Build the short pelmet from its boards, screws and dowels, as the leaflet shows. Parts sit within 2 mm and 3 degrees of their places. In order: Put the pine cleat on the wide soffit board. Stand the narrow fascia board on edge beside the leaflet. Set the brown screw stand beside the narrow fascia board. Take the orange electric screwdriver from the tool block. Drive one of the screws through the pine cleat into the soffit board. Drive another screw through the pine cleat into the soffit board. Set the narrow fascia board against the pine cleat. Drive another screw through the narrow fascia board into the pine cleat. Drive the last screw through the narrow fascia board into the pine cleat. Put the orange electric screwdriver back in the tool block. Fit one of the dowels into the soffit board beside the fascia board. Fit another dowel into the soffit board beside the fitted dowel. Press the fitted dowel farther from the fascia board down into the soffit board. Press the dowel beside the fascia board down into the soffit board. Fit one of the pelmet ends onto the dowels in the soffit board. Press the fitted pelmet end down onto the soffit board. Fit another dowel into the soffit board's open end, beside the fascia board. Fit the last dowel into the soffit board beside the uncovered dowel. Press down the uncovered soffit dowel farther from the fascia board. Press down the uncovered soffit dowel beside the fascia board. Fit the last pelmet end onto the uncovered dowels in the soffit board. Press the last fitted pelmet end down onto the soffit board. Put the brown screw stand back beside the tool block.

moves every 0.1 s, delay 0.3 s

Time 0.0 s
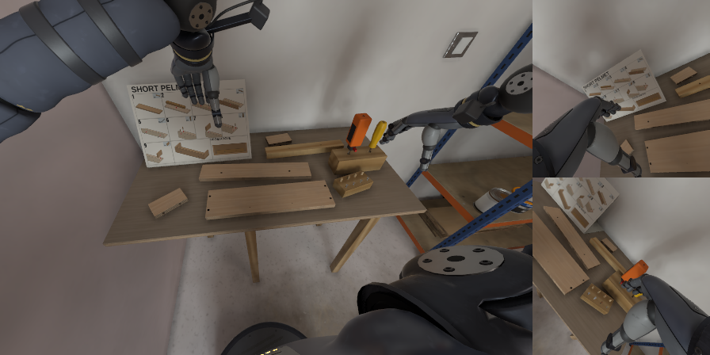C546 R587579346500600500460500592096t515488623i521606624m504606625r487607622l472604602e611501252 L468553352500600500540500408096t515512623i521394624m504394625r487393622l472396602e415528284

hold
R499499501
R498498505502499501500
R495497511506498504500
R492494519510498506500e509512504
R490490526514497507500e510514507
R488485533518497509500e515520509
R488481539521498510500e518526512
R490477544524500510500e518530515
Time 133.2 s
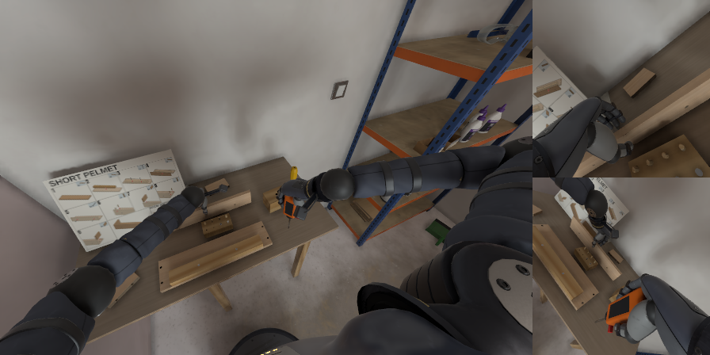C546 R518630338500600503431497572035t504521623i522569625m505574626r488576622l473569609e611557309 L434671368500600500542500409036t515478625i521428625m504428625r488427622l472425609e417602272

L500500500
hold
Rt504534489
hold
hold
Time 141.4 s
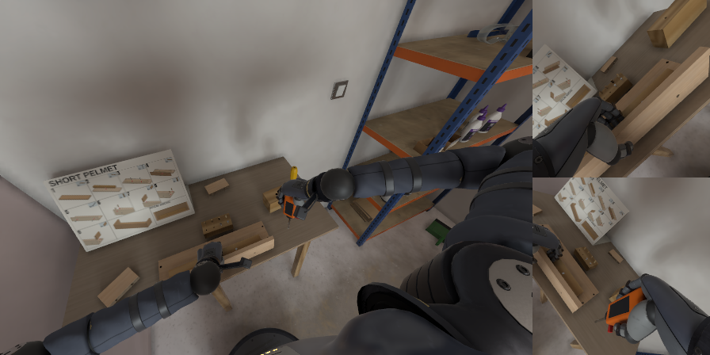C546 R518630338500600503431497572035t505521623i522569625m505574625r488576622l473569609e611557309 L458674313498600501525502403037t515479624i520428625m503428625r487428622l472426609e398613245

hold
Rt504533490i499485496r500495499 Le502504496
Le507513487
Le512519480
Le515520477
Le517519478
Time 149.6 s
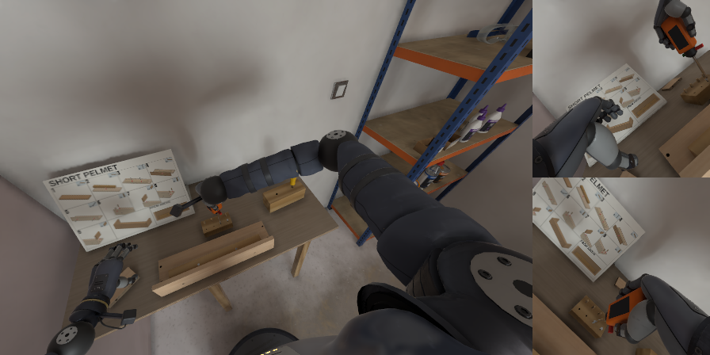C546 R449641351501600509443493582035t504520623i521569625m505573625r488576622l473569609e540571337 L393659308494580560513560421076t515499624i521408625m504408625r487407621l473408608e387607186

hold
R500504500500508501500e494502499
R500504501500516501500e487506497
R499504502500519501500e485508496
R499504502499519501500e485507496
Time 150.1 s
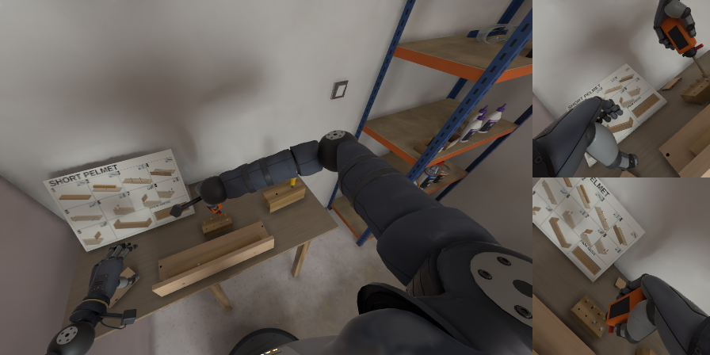C546 R449641351501600509444493583035t504520623i521569625m505573625r488576622l473569609e539571337 L393659308494580560514560421076t515499624i521408625m504408625r487407621l473408608e387607186

R499499502500519502500
R499497502501520502500
R499497501501520501500
R500499501500518500500
R500499501500510500500
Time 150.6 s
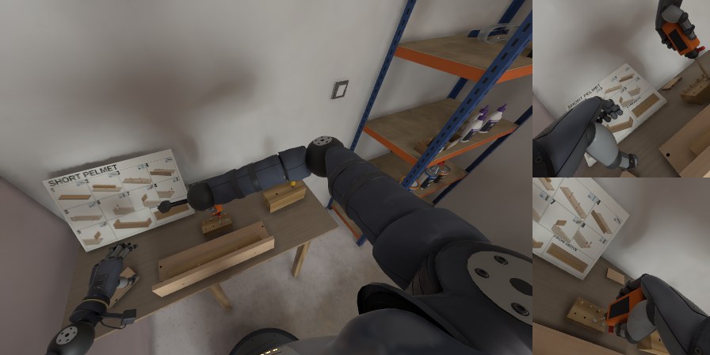C546 R449642351502600508477493597035t504520623i521569625m505573625r488576622l473569609e531575334 L393659308494580560514560421076t515499624i521408625m504408625r487407621l473408608e387607185

R500499500500503500500
hold
hold
hold
R500494500
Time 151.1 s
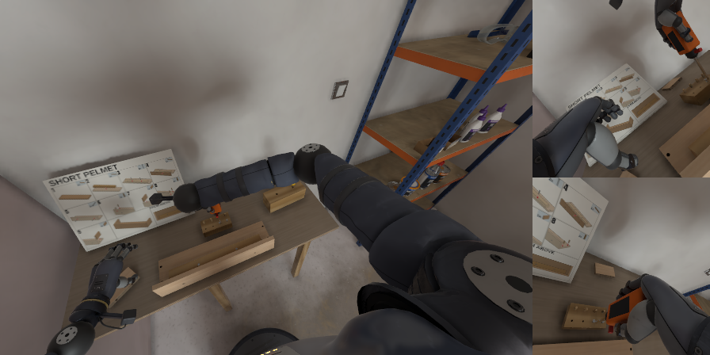C546 R449642352503600508498492600035t504520623i521569625m505573625r488576622l473569609e527577333 L393659308494580560514560421076t515499624i521408625m504408625r487407621l473408608e387607186

R500489500500499500500
R500491499500495500500e504493503
R501496498500491500500e508493504
R502498498500487499500t507534490e510495504
R501499498500484499500
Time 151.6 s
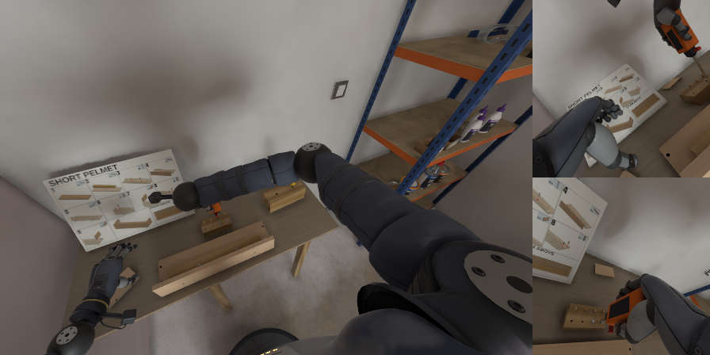C546 R449640352503600508495492600035t504520623i521569625m505573625r488576622l473569609e528576333 L393659308494580560514560421076t515499624i521408625m504408625r487407621l473408608e387607186

R501499498500483499500
R501499497500482499500e515491505
R500499497500482500500
R501499497500483500500
R501498497500485499500
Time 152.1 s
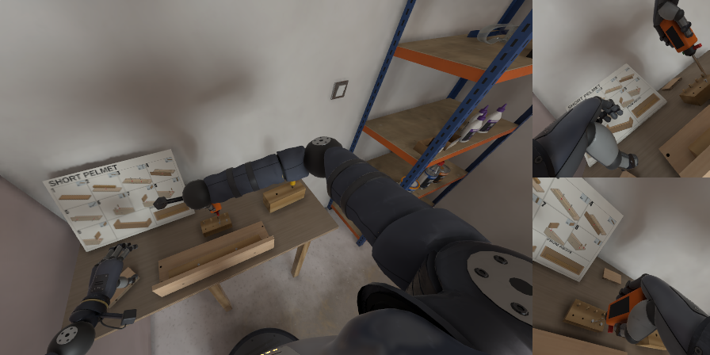C546 R449640351502600509469493595036t505520623i521569625m505573625r488576622l473569609e535573336 L393659308494580560514560421076t515499624i521408625m504408625r487407621l473408608e387607186

R501498499500488499500
R500501499500493500500
R500503499500497500500
R500503499
R500503500
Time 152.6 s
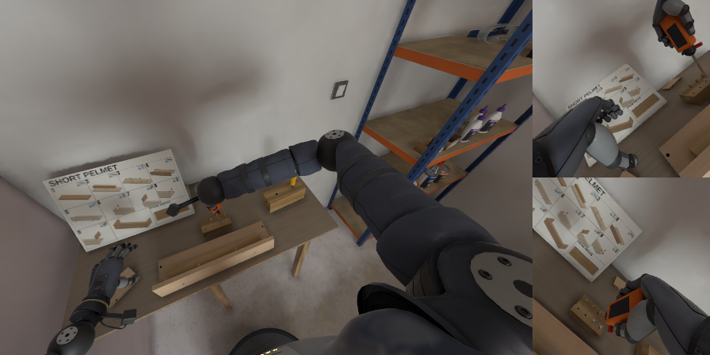C546 R449640350501600509444493582036t505520623i521569625m505573625r488576622l473569609e540571337 L393659308494580560514560421076t515499624i521408625m504408625r487407621l473408608e387607186

R500503500
R500503500
hold
hold
hold
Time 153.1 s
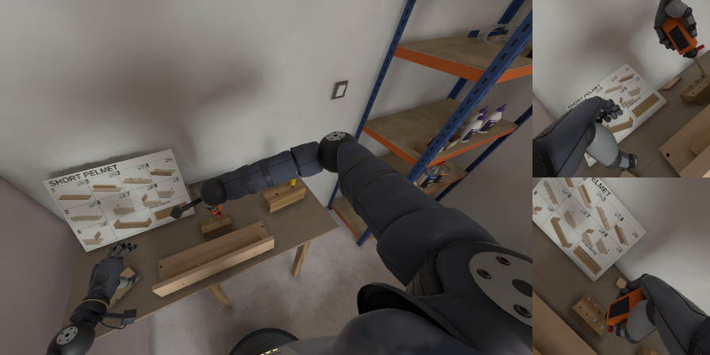C546 R449642350501600509443493582036t505520623i521569625m505573625r488576622l473569609e540572337 L393659308494580560514560421076t515499624i521408625m504408625r487407621l473408608e387607186

R500494500
R501490501e501491502
R501493502
R502499503
R501503502
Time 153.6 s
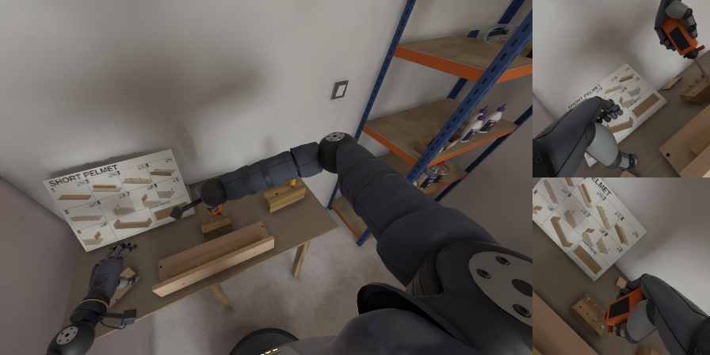C546 R449641350501600509443493582036t505520623i521569625m505573625r488576622l473569609e540571337 L393659308494580560514560421076t515499624i521408625m504408625r487407621l473408608e387607186

R501503500
R500503499
R500502500
R500501500
hold
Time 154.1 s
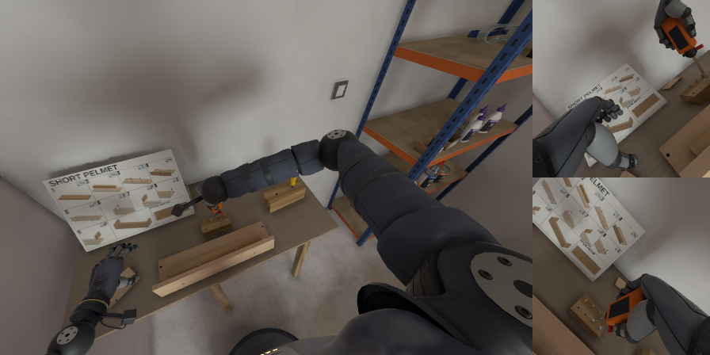C546 R450642351501600509443493582036t505520623i521569625m505573625r488576622l473569609e541571337 L393659308494580560514560421076t515499624i521408625m504408625r487407621l473408608e387607185

hold
hold
R501493499
R501489498
R501493498
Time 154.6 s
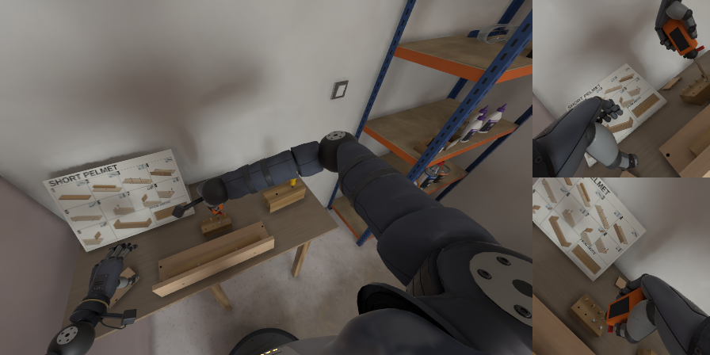C546 R450643351501600509443493582036t505520623i521569625m505573625r488576622l473569609e541572337 L393659308494580560514560421076t515499624i521408625m504408625r487407621l473408608e387607186

R501500498
R501503498
R500503499
R500503500
R500502500
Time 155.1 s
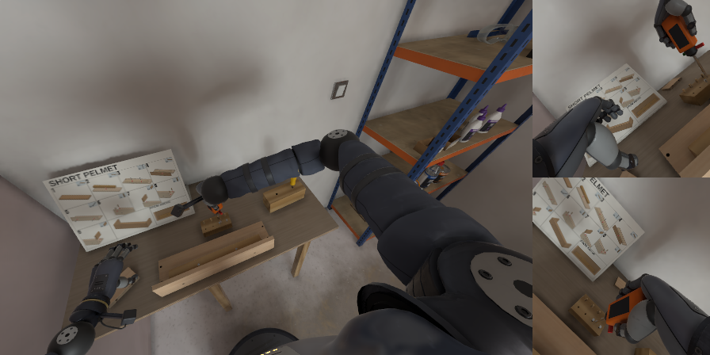C546 R450641350501600509443493582036t505520623i521569625m505573625r488576622l473569609e541571337 L393659308494580560514560421076t515499624i521408625m504408625r487407621l473408608e387607186

R500501499
hold
Rt505534489i499485496m500489497
hold
hold
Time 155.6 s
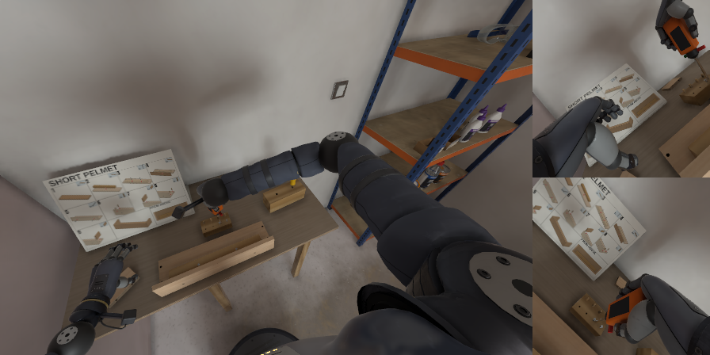C546 R450643350501600509443493582036t505521623i521569625m505573625r488576622l473569609e541572337 L393659308494580560514560421076t515499624i521408625m504408625r487407621l473408608e387607186

R500493500
R499489500
R498492501
R497499501t505533490
R498503500
R499504500
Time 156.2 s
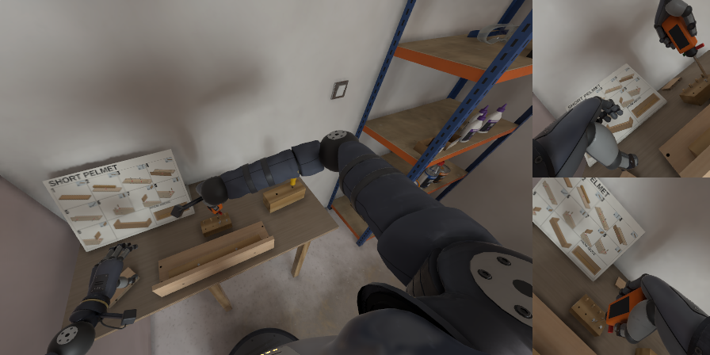C546 R449640351501600509443493582035t504521623i521569625m505573625r488576622l473569609e541571337 L393659308494580560514560421076t515499624i521408625m504408625r487407621l473408608e387607186

R500503500
R501505499
hold
hold
Rt506532491i499486496
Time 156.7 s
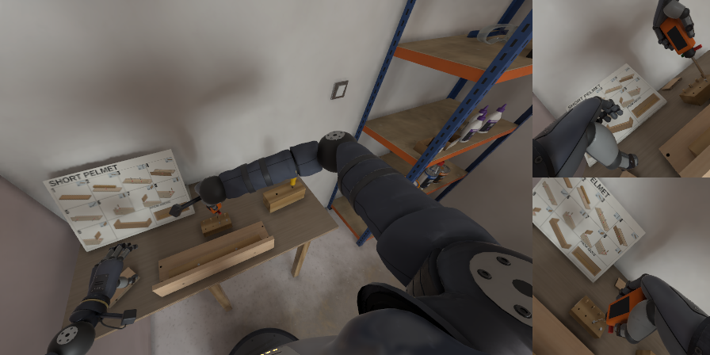C546 R448641351501600509443493582035t504521623i521569625m505573625r488576622l473569609e540572337 L393659308494580560513560421076t515499624i521408625m504408625r487407621l473408608e387607186

hold
hold
hold
R499501502500508501500e494501499
R499499502500516501500
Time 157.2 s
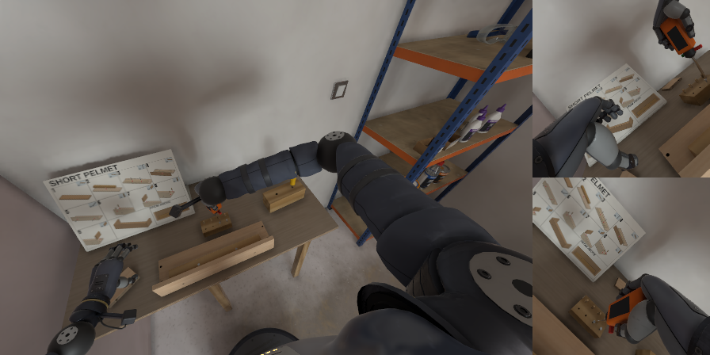C546 R449641351501600509443493582035t504520623i521569625m505573625r488576622l473569609e540572337 L393659308494580560514560421076t515499624i521408625m504408625r487407621l473408608e387608186

R499499502500519501500
R499499501501520502500
R499499502501519502500
R499499502500519501500e482505495
R500499502500519501500
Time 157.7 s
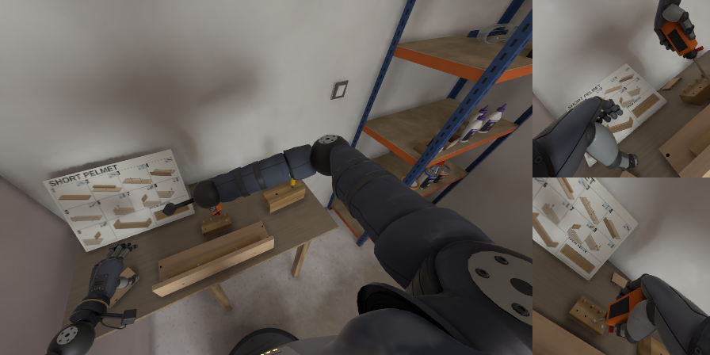C546 R449642352502600508463493593036t504520623i521569625m505573625r488576622l473569609e534575335 L393659308494580560514560421076t515499624i521408625m504408625r487407621l473408608e387607186

R499499501501518501500
R500499500501511500500
hold
hold
hold
